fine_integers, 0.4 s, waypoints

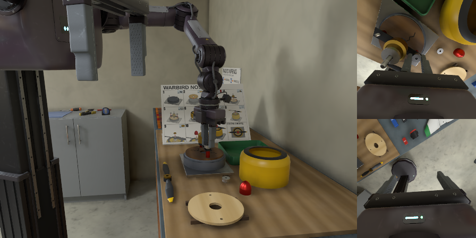R 420 -292 370, 0 0 -100, 0 -100 0, 110. L 446 220 115, 0 0 -100, 78 -63 0, 23. Base. Camera 592 -578 374, -29 93 -21, 95 30 -1
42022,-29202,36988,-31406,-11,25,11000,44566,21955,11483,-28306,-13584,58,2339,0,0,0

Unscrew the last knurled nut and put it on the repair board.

42033,-29214,36982,-31408,-10,14,11000,44539,21934,11411,-22536,-21841,72,1015,-1,-6,-3
